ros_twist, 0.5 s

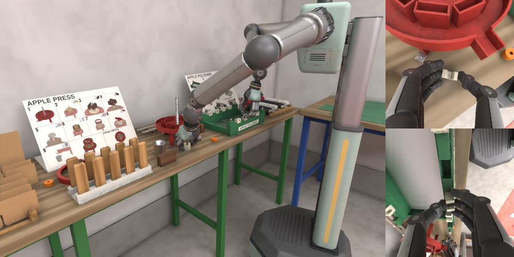R 361 9 90, 21 16 -97, -94 31 -15, 9, tips 0 -14 144, 23 10 146, 0 13 146, -23 10 146. L 537 379 31, 36 -49 -79, -81 -59 0, 28, tips 0 24 145, 23 -20 147, 0 -22 147, -23 -21 147. Base. Camera 41 1343 499, 41 -85 -34, -90 -43 -1

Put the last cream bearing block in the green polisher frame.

right_twist: {linear: {x: 0.015, y: -0.006, z: -0.007}, angular: {x: 0.13, y: 0.38, z: 0.00}}
right_gripper: {position: 0.000}
right_thumb: {thumb_x: 0.000, thumb_y: 0.000, thumb_z: 0.000}
right_index: {index_x: 0.000, index_y: 0.000, index_z: 0.000}
right_middle: {middle_x: 0.000, middle_y: 0.000, middle_z: 0.000}
right_ring: {ring_x: 0.000, ring_y: 0.000, ring_z: 0.000}
left_twist: {linear: {x: 0.000, y: -0.001, z: 0.000}, angular: {x: 0.00, y: 0.00, z: 0.00}}
left_gripper: {position: 0.012}
left_thumb: {thumb_x: 0.000, thumb_y: -0.004, thumb_z: -0.003}
left_index: {index_x: 0.000, index_y: 0.002, index_z: -0.002}
left_middle: {middle_x: 0.000, middle_y: 0.003, middle_z: -0.002}
left_ring: {ring_x: 0.000, ring_y: 0.000, ring_z: -0.002}
cmd_vel: {linear: {x: 0.000, y: 0.000}, angular: {z: 0.000}}
